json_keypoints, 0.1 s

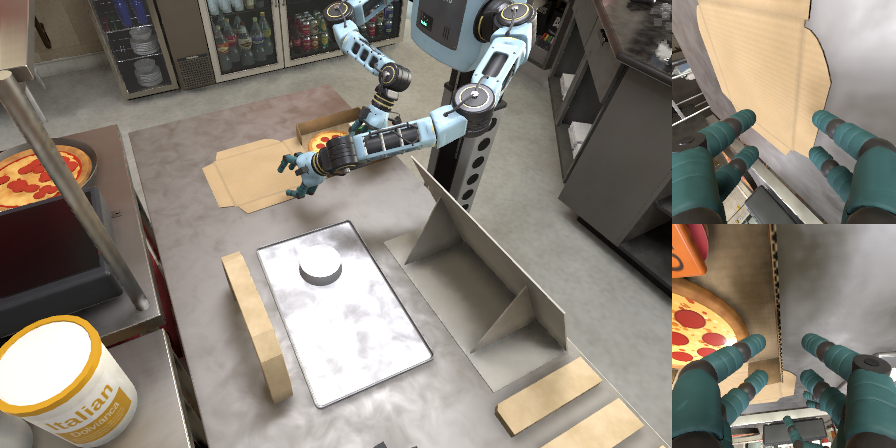R 433 128 69, 50 8 -86, 1 100 10, 29, tips 19 -23 131, 19 23 131, -19 23 131, -19 -23 131. L 661 160 74, 36 -63 -69, 1 74 -67, 47, tips 18 31 131, 19 -31 131, -19 -31 131, -19 31 131. Base. Camera 945 963 811, -31 -60 -73, -89 46 0
{"right": {"points": [373.9, 118.2, 173.2, 433.2, 103.1, 67.1, 433.8, 152.2, 71.9], "thumb": [18.5, -22.9, 131.2], "index": [18.6, 22.7, 131.3], "middle": [-18.6, 22.8, 131.3], "ring": [-18.6, -22.7, 131.2]}, "left": {"points": [618.0, 235.3, 157.2, 661.5, 184.7, 52.0, 660.7, 135.2, 96.7], "thumb": [18.4, 31.4, 131.4], "index": [18.6, -31.5, 131.4], "middle": [-18.6, -31.4, 131.2], "ring": [-18.6, 31.3, 130.8]}, "base": [0.0, 0.0, 0.000]}

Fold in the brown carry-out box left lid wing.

{"right": {"points": [373.2, 117.9, 143.3, 432.9, 103.3, 37.2, 433.5, 152.9, 42.5], "thumb": [18.5, -23.5, 131.6], "index": [18.6, 22.9, 131.6], "middle": [-18.6, 23.2, 131.7], "ring": [-18.6, -23.1, 131.3]}, "left": {"points": [617.6, 234.0, 125.9, 662.1, 183.8, 21.0, 661.4, 134.2, 65.5], "thumb": [18.3, 32.3, 131.4], "middle": [-18.6, -32.0, 131.2], "ring": [-18.6, 31.6, 130.8]}}
